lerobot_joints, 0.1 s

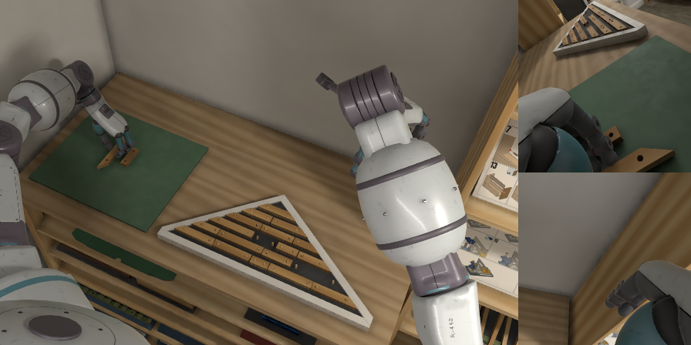R joints 108 16 -60 88 60 -108 60, 716 60 568, 0 0 -100, 100 0 0, 119, tips 21 -14 152, 30 130 154, 6 130 155. L joints 73 77 -88 42 140 -80 -111, 484 838 32, -1 1 -100, -44 90 2, 19, tips 21 -37 154, 33 -76 155, 9 -77 154. Torso joints 554. Base. Camera 54 -342 1391, 41 48 -78, 78 -62 3
{"right_j1.pos": 108.4, "right_j2.pos": 16.1, "right_j3.pos": -60.1, "right_j4.pos": 87.9, "right_j5.pos": 60.2, "right_j6.pos": -107.5, "right_j7.pos": 59.8, "right_grip.pos": 100, "right_thumb_x.pos": 21.3, "right_thumb_y.pos": -13.6, "right_thumb_z.pos": 151.9, "right_index_x.pos": 29.9, "right_index_y.pos": 129.6, "right_index_z.pos": 153.6, "right_middle_x.pos": 5.7, "right_middle_y.pos": 130.3, "right_middle_z.pos": 154.5, "left_j1.pos": 73.3, "left_j2.pos": 76.9, "left_j3.pos": -88.2, "left_j4.pos": 42.4, "left_j5.pos": 140.5, "left_j6.pos": -79.9, "left_j7.pos": -110.6, "left_grip.pos": 16, "left_thumb_x.pos": 21.3, "left_thumb_y.pos": -37.4, "left_thumb_z.pos": 153.6, "left_index_x.pos": 33.4, "left_index_y.pos": -76.4, "left_index_z.pos": 154.9, "left_middle_x.pos": 8.7, "left_middle_y.pos": -77.1, "left_middle_z.pos": 154.2, "t1.pos": 554.1, "forward.pos": 0.0, "left.pos": 0.0, "turn_left.pos": 0.0}

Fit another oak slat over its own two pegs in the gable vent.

{"right_j1.pos": 108.3, "right_j2.pos": 16.1, "right_j3.pos": -60.1, "right_j4.pos": 88.0, "right_j5.pos": 60.2, "right_j6.pos": -107.5, "right_j7.pos": 59.8, "right_grip.pos": 100, "right_thumb_x.pos": 21.2, "right_thumb_y.pos": -13.5, "right_thumb_z.pos": 151.9, "right_index_x.pos": 30.0, "right_index_y.pos": 129.5, "right_index_z.pos": 153.6, "right_middle_x.pos": 5.7, "right_middle_y.pos": 130.2, "right_middle_z.pos": 154.5, "left_j1.pos": 75.3, "left_j2.pos": 77.9, "left_j3.pos": -89.0, "left_j4.pos": 43.9, "left_j5.pos": 139.7, "left_j6.pos": -80.2, "left_j7.pos": -109.3, "left_grip.pos": 4, "left_thumb_x.pos": 21.7, "left_thumb_y.pos": -40.9, "left_thumb_z.pos": 152.8, "left_index_x.pos": 33.4, "left_index_y.pos": -75.3, "left_index_z.pos": 154.7, "left_middle_x.pos": 8.5, "left_middle_y.pos": -76.0, "left_middle_z.pos": 153.7, "t1.pos": 554.5, "forward.pos": 0.0, "left.pos": 0.0, "turn_left.pos": 0.0}
